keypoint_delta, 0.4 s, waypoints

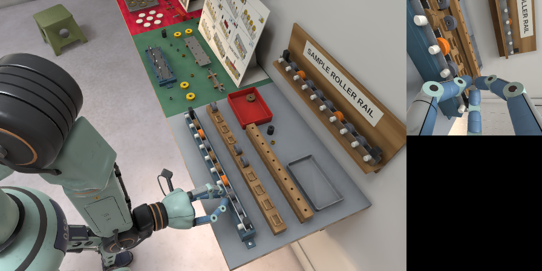R 9 658 283, 87 30 40, 50 -64 -59, 7, tips 0 -12 147, 8 5 145, -12 7 147. Base. Camera 778, -4 81 58, 100 5 0

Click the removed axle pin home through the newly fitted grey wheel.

R483572472517458493506473495t499510495i492496496m513490492 B500500500
